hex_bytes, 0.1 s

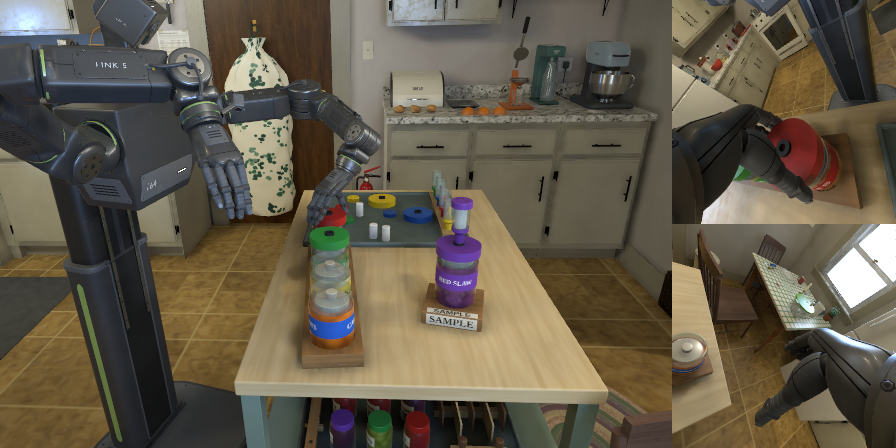R -168 262 715, 0 100 0, 55 0 -83, 81, tips 13 -10 103, 18 89 104, 3 90 105, -11 90 102, -24 88 86. L -30 455 1122, 0 100 0, 83 0 56, 81, tips 12 11 103, 18 -93 102, 4 -92 104, -11 -88 102, -24 -85 87. Base. Camera 1447, -1 39 92, 100 2 0

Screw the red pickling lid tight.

8008008008008008000008008008008008008008008008008008008008008008008008008007FC8065A000080D7F880B8017F37EE80080080080C7FF7FE8007EC7F7800800800
